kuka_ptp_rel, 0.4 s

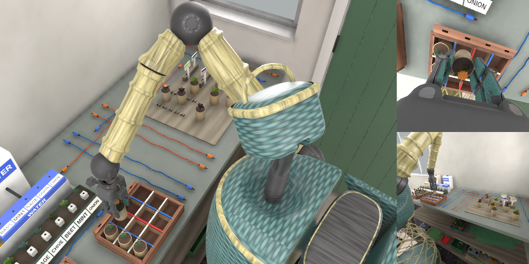R joints 135 -1 49 118 -52 -42 -105, 517 144 939, -1 -1 -100, 15 -99 0, 44. Torso joints 613. Base. Camera -104 493 2060, 41 -53 -75, -78 -62 1

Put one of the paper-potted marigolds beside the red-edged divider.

PTP_REL {A1 -0.57, A2 -0.85, A3 -0.60, A4 -0.09, A5 -0.59, A6 0.99, A7 0.58}
GRIP(42.1)
